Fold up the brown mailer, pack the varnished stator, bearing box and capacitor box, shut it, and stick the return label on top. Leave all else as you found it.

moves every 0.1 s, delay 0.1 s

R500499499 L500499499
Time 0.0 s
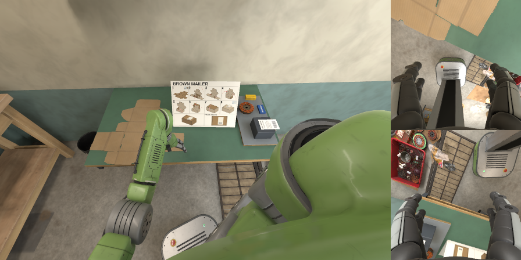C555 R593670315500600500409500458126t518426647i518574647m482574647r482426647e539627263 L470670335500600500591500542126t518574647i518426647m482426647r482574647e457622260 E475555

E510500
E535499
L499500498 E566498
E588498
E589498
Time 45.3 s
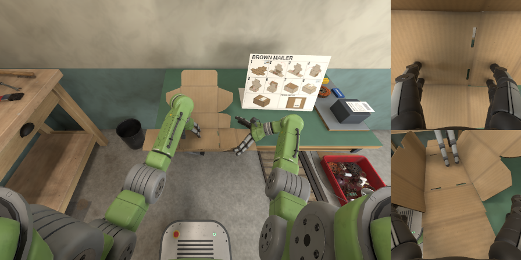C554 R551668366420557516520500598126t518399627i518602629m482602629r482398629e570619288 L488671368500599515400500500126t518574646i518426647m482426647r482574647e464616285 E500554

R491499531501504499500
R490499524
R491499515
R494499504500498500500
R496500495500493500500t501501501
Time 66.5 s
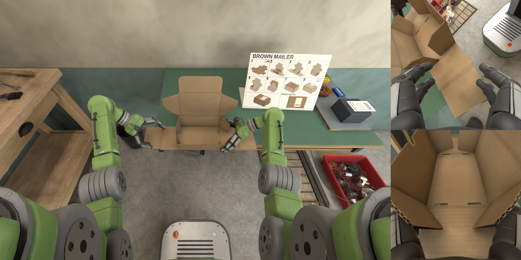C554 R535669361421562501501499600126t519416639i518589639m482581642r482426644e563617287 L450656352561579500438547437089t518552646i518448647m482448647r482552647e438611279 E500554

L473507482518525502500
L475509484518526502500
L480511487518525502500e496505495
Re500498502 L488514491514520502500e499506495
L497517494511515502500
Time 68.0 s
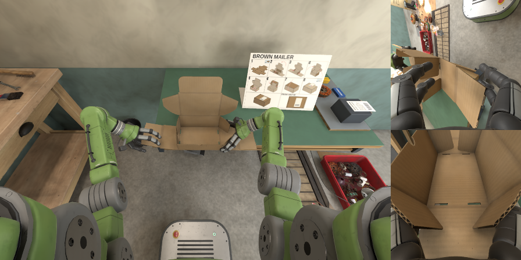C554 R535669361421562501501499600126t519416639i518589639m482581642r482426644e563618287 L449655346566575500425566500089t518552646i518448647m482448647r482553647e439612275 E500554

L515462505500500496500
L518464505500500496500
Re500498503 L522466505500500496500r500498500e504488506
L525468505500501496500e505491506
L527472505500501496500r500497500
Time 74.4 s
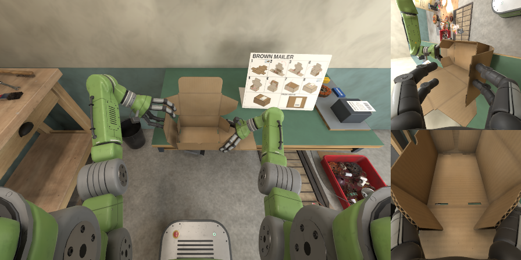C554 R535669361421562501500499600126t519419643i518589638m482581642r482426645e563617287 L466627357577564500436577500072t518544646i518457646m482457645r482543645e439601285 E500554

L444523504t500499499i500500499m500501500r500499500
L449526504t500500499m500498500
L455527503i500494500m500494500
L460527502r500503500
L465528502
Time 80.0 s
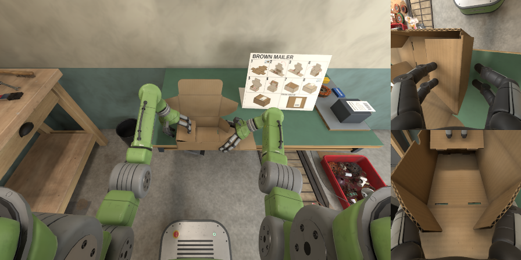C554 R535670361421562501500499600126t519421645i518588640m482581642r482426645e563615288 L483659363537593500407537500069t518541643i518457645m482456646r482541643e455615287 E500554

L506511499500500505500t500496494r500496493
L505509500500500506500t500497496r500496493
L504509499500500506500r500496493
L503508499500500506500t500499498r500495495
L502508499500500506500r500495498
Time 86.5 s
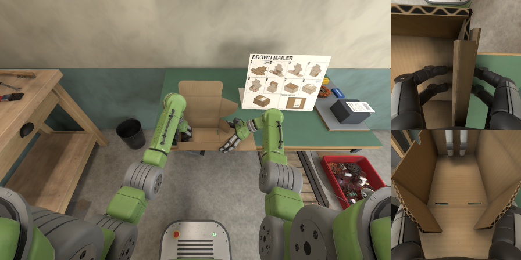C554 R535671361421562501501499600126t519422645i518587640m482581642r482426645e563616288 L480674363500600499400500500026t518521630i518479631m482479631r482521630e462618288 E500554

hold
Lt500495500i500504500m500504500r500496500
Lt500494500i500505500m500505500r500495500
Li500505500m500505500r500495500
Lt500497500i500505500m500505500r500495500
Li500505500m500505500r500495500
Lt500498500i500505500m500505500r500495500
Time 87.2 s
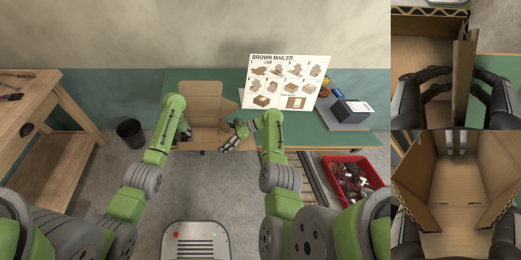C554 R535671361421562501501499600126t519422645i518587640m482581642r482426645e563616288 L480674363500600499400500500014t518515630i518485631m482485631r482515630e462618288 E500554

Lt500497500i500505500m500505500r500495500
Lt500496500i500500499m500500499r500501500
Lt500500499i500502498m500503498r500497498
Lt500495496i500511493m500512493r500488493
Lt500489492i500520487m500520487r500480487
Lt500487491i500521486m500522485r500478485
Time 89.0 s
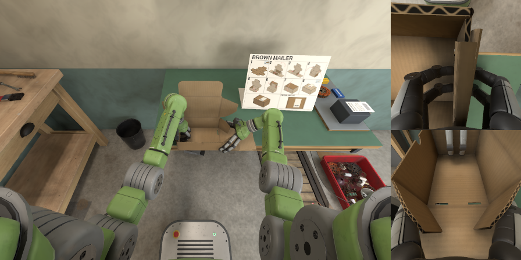C554 R535671361421562501501499600126t519422645i518587640m482581642r482427645e563616288 L480675363499600500400499500005t518512628i518491629m482491629r482511629e462619288 E500554

Rt500502501i500502498 L500515499
Rt500503501i500504496 L500516498t500498500i500504498
Rt500503502i500505496 L500516498498500500500r500494498
Rt500503502i500504497
Ri500500501r500507502 Lt500498500m500504498
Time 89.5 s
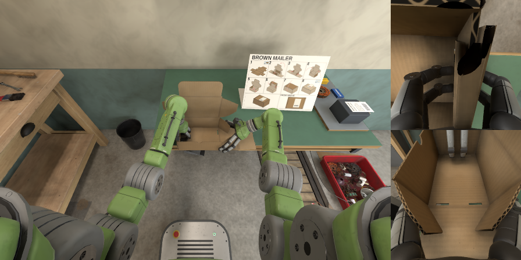C554 R535670362421562501500499600126t519424646i518591637m482581642r482428645e563616290 L480676365498600501400498500005t518512629i518491629m482491629r482512629e463620290 E500554

Rt500503501i500497502
hold
hold
hold
Ri500499501m500491504r500506502 L500513498
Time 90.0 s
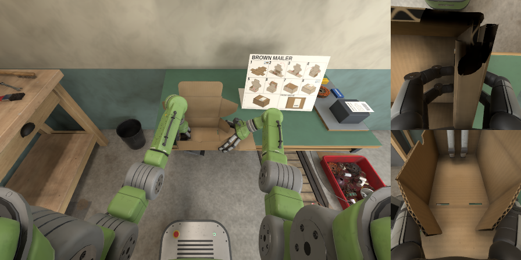C554 R535670362422562501500498600126t519426647i518590638m482580642r482428645e563616289 L480676364498600502400498500005t518513629i518491629m482491629r482512629e463620290 E500554

Rt500501501m500496502r500503501 L500512498t500496498i500507497m500507497r500490496
R499499503498500501500t500499500i500500499m500501500r500499500 L500510498498500501500t500493496i500511494m500511494r500486493
R500496505498500502500t500499499i500501499m500501499 L500509498
R501493506499500502500t500499499i500503498m500502499r500498500
R504493504499500503500t500498499i500504498m500503498r500498500 L499508497
R509494501500500504500t500497498i500504497m500505497r500496500 L499508497
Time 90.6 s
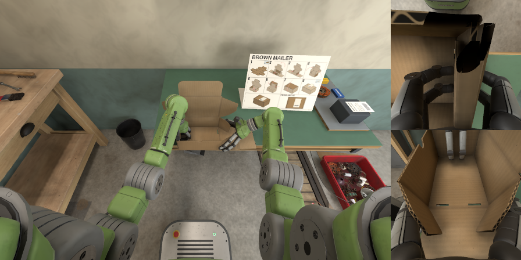C554 R535669363420560500500499600126t518423646i518592637m482582641r482426645e564614291 L480676364498600501400498500005t518512629i518491629m482491629r482512629e463619289 E500554

R515496500500500505500t500489492i500504495m500511493r500488494
R522497500500500505500t500487490i500503496m500512492r500484490
R524498500500500504500i500500499m500508495
R517499499t500496497i500497502m500502498r500493495
R506500499500500501500i500496502m500498500
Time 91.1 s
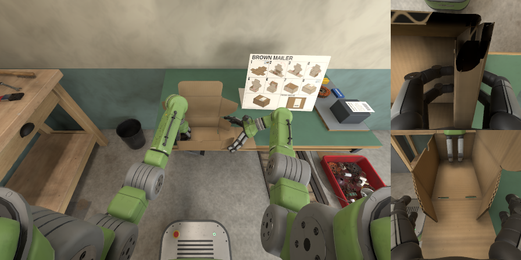C554 R544667363416554501500500600126t518409636i518595633m482594634r482410636e570612293 L480676363498600501400498500005t518512629i518491629m482491629r482512629e463619288 E500554

Ri500497502m500497502
hold
Rm500499501
Rt500503502i500497502m500497502r500502502
Rt500508506i500492506m500492506r500508506
Rt500513509i500486509m500487509r500513509
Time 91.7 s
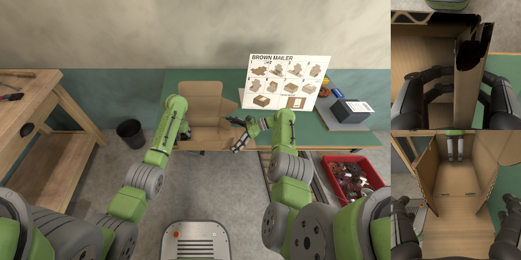C554 R545667363415553500500499600126t518410637i518590636m482590636r482410637e570612294 L480676364498600501400498500005t518512629i518491629m482491629r482512629e463619288 E500554

Rt500514508i500485509m500486509r500514509
Rm500489506r500510506
Rr500506503
Rt500501501
hold
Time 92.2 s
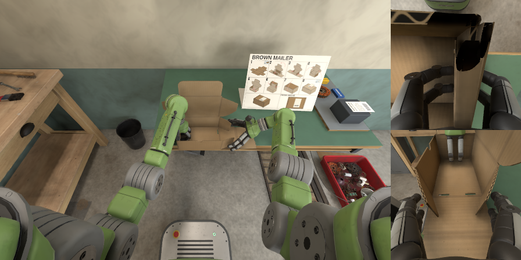C554 R545667363415553500500499600126t518426646i518574646m482575646r482425646e570612294 L480676364498600501400498500005t518512629i518491629m482491629r482512629e463619288 E500554

R500500500t500503500i500496500m500496500r500503500
R503500500t500509500i500491500m500491500r500509500
R505501500t500512500i500488500m500487500r500512500
R506501500t500510500i500488500m500488500r500511500
R504501500t500507500i500488500m500488500r500511500
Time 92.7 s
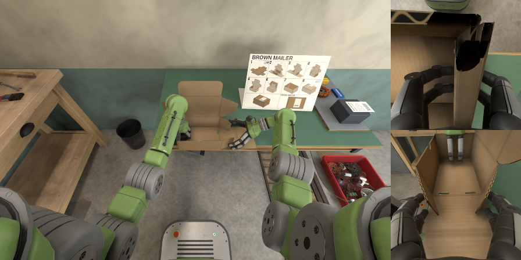C554 R546667363415553500500500600111t518437647i518563647m482563647r482437647e571611294 L480676364498600501400498500005t518512629i518491629m482491629r482512629e463619288 E500554

Rt500506500i500488500m500488500r500511500
R499500499500500499500t500505500i500488500m500488500r500511500
R495499499t500506500i500501500m500495500r500509500
R492499500500500498500t500508500m500496500r500504500
R489499500t500501500i500492500m500493500r500505500
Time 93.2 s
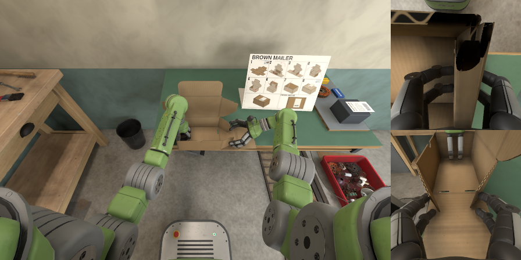C554 R546667362416554500500500600091t518446647i518553646m482548646r482452647e570612294 L480676364498600501400498500005t518512629i518491629m482491629r482512629e463619288 E500554

R487498500500500499500t500501501i500486500m500490500r500507500
R486498499500500499500t500503501i500483500m500489500r500510500
R487498500500500498500t500508500m500490497r500510499
R487498500500500497500i500489498m500493495r500508499
R487498500500500497500t500505499i500491497m500496495r500505498
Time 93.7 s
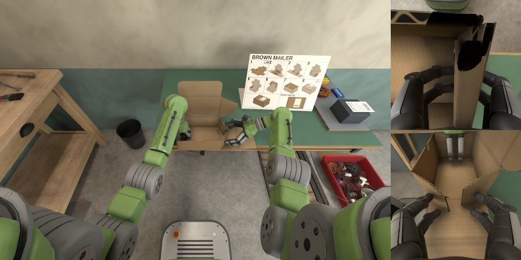C554 R541667363417556500500500600074t518451647i518541647m482534645r482463646e567612292 L480676364498600501400498500005t518512629i518491629m482491629r482512629e462619288 E500554

R487497500500500496500t500506500i500495500m500502503r500501500
R487497500500501496500t500507500i500497501m500502504r500501500
R486497500500501496500t501507500r500501501
R486497500500500496500t501503500i500501501m500502501r500498501
R485497500500500495500t501498500i500504501m500504501r500495501
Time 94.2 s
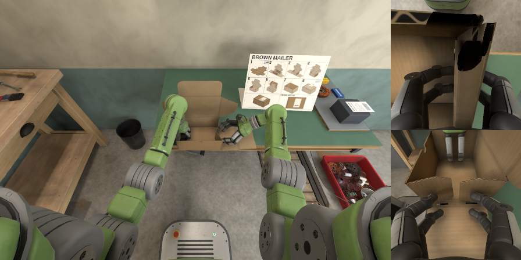C554 R536666363422562501500500600058t518460647i518534646m482534646r482466646e563613289 L480676364498600501400498500005t518512629i518491629m482491629r482512629e462619288 E500554

R485497500500500495500t500496500i500506500m500506500r500494500
R485497499500500495500t500495500i500506500m500506500r500494500
R484497499500500495500t500495500i500506500m500505500r500495500
R483497500500500495500m500504500r500496500e491504496 Le500501501
R484498500500500496500i500504500
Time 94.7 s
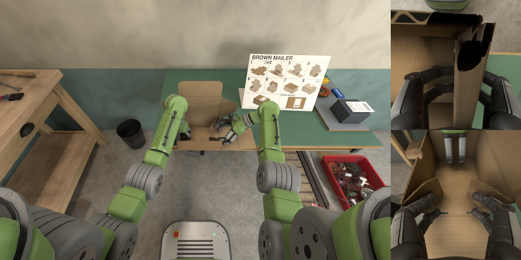C554 R529664363427569501500499600068t518456647i518540646m482542646r482458647e558613287 L480676364498600501400498500005t518512629i518491629m482491629r482512629e463619288 E500554

R489499500500500497500i500504500m500502500r500498500
Rt500498500
Rt500498500
Rm500501500r500499500
Rt500498500i500503500
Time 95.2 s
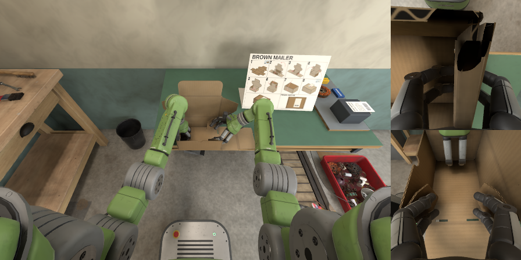C554 R526664363430571501500500600072t518454647i518542646m482544646r482456647e557613287 L480675364498600501400498500005t518512629i518491629m482491629r482512629e463619288 E500554

Rt500497500i500504500m500503500r500497500
Rt500495500i500507500m500506500r500494500
Rt500494500i500509500m500507500r500493500
Ri500509500
R500499500t500495500i500508500m500503500
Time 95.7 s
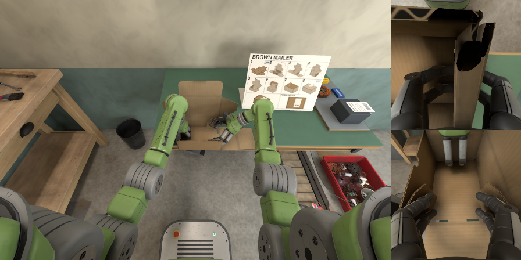C554 R525664363430571501500500600082t518450647i518548647m482550647r482451647e557613287 L480675364498600501400498500005t518512629i518491629m482491629r482512629e463619288 E500554

Ri500507500r500497500
Rr500496499
Rt500497499i500505499
R502500499500500502500
R506501500500500505500r500496500
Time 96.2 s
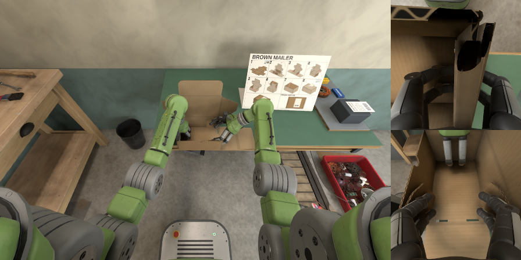C554 R526664363429570501500499600089t518447646i518552647m482551647r482449646e557613287 L481675364498600501400498500005t518512629i518491629m482491629r482512629e463619288 E500554

R517504500499500507500t500499500
R528507500500500509500r500496500
R536508500500500511500i500502499r500499500
R539507500501499510500r500502500
R536504500504495506500t501500500i500499500
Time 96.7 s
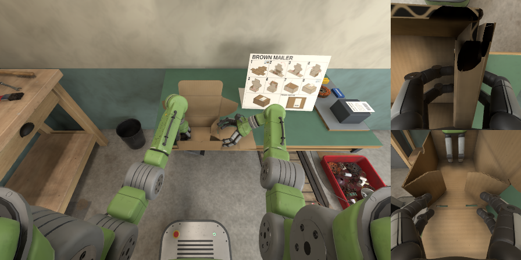C554 R539666363418558500500499600093t518446646i518555646m482551647r482446647e566613292 L480675364498600501400498500005t518512629i518491629m482491629r482512629e463619288 E500554

R531500498509490500500t500501500i500498501
R528494493516485493500i500497501
R526489488521481489500t500501500
R523485484523479487500t500501500
R520482484523479486500
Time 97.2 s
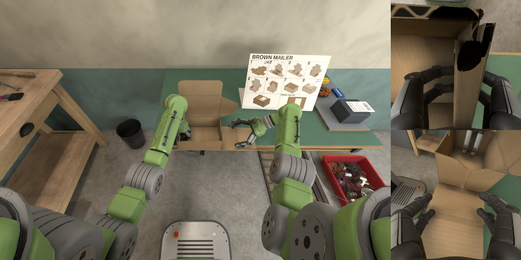C554 R554663359425566497472473592089t519447646i518552647m482552647r482448647e570611291 L480675364498600501400498500005t518512629i518491629m482491629r482512629e463619288 E500554

R516480486523479486500
R512479490524478485500
R506479497531476481500
R501478504540473476500
R499476511544473474500
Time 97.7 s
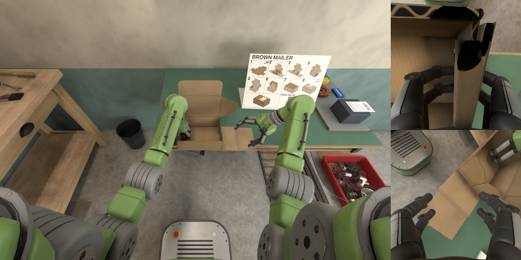C554 R561654356449585512429450550088t519448646i518552647m482552647r482448647e564616279 L480675364498600501400498500005t518512629i518491629m482491629r482512629e463619288 E500554

R499475517545473474500
R499477523545473474500
R500479526544474474500
R499484530537479479500
R498488535528484484500
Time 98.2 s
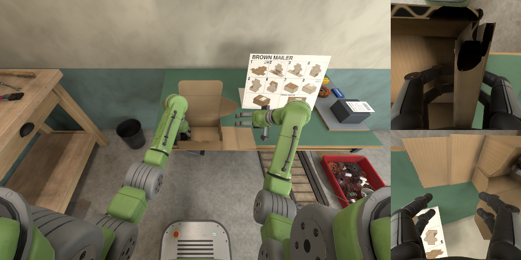C554 R561643369470576558405478480088t519448646i518552647m482552647r482448647e558631269 L480675364498600501400498500005t518512629i518491629m482491629r482512629e463619289 E500554

R495491544516491492500
R493493551506497497500
R492495547
R493496534
R500498506
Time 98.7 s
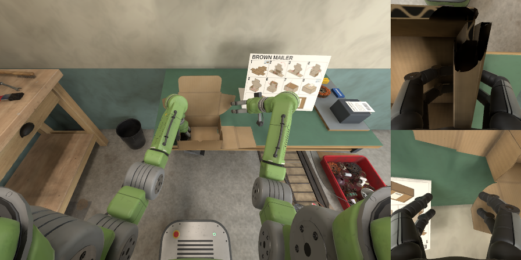C554 R559640390471570565405488470088t519448646i518552647m482552646r482448647e560628282 L480675364498600501400498499005t518511629i518491629m482491629r482512629e463619288 E500554

R507501479
R513505458
R517508449499500501500
R518511449489500505500e503507478 Le500501500
R517514454479500509500
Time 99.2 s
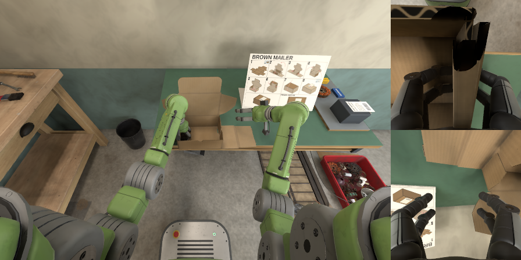C554 R565642372469572562406485471088t519448646i518552647m482552647r482448647e560633270 L481675364498600501400498499005t518511629i518491629m482491629r482512629e463618289 E500554

R517518458473500511500
R518523457472499512500
R518526459472499512500
R516528463472499511500
R513528471471500511500
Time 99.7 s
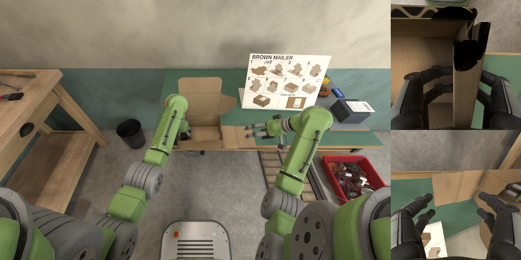C554 R573654350453585526412456484088t519448646i518552647m482552647r482448647e566625271 L480675364498600501400498499005t518511629i518491629m482491629r482512629e463618289 E500554

R509528479473500511500e516470520 Le500503500
R503528488480499508500e512477518 Le500504500
R497527494488499504500e506492512
R490523498494500502500e499503504
R486515500e495506499
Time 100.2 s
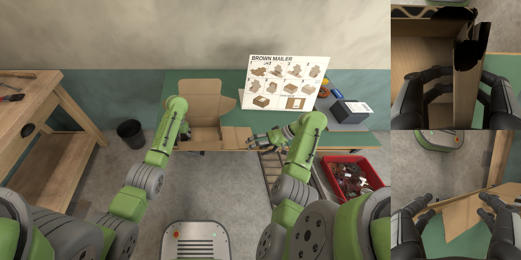C554 R574669344442582500418442499088t519448646i518552647m482552647r482448647e570619278 L480677364498600501400498499005t518511629i518491629m482491629r482512629e462620289 E500554

R480507499500500503500e493505496
R477499499501500505500e493502496 Le500503500
R482484502501500506500
R489471504500500505500
R493462505500500504500
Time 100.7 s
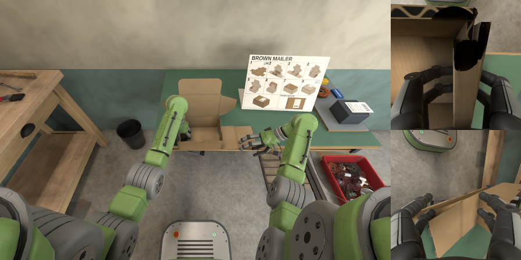C554 R566666344437577500423437499088t519448646i518552647m482552647r482447646e568617277 L480677364498600501400498499005t518511629i518491629m482491629r482512629e463621289 E500554

R492459505500500504500
R489459506500500504500
R486460506500500504500
R483463506499500504500 Li500512493m500511494
R480465506500499504500r500502500
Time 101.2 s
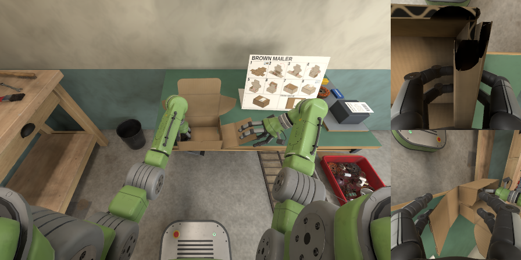C554 R560646347432573500427432500088t519448646i518552647m482552647r482447646e568605279 L480677364498600501400498499005t518511629i518491629m482491629r482512629e463621289 E500554

R476467506500499504500
R473470506500500504500e493490503
R469473506500500504500r500503500e492496502
R468477506500500504500e492499503
R465479506500500504500e491503503 Le500502500
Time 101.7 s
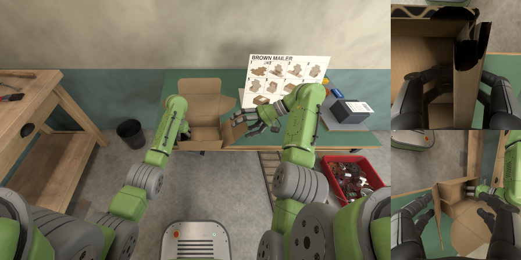C554 R546630351427569500431427500088t519448646i518552647m482552647r482447646e564599280 L480676364498600501400498499005t518511629i518491629m482491629r482512629e463620289 E500554

R464483505500500504500r500503501e491509504 Le500501500
R462487505500500504500
R460492505500499504500
R459496505
R460500504r500501500
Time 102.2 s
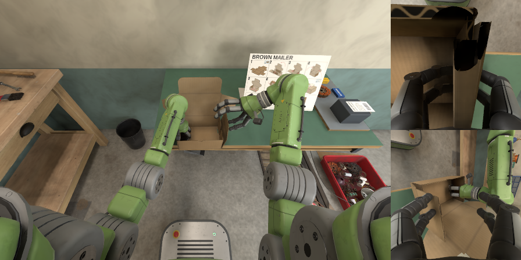C554 R527623353424565499435424500088t519448646i518552647m482552647r482449647e558602281 L480675364498600501400498499005t518511629i518491629m482491629r482512629e463619289 E500554

R464505503
R470511503
R476514503r500501500
R481514503
R489509502
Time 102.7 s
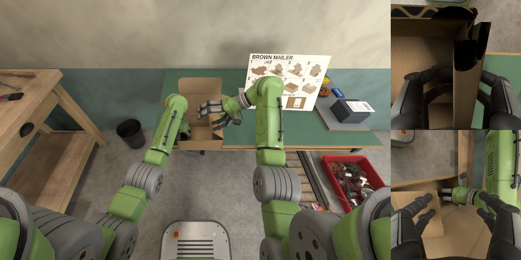C554 R513628355424565499435424500088t519448646i518552647m482552647r482448647e554607282 L480675364498600501400498499005t518511629i518491629m482491629r482512629e463619289 E500554

hold
hold
hold
R517494501t500505500i500496500m500495500r500505500
R534488502
R546488503t500504500i500496500m500495500r500505500
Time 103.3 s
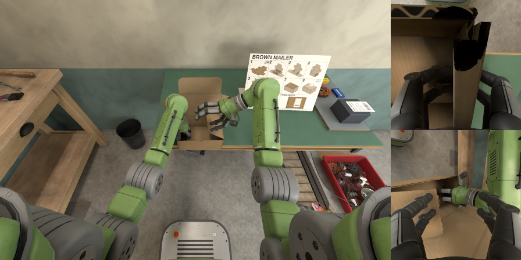C554 R516628356424565500435424499084t519451646i518550647m482550646r482452647e556606282 L481675364498600501400498499005t518511629i518491629m482491629r482512629e463619289 E500554

R549494503500500500500t500502500i500496500m500495499r500504499
R553500503t500502500i500496500m500495499
R556505503t500502500i500496499m500497499r500502499
R557511504t500503500
R558517505t500503500i500494500m500493499r500507499
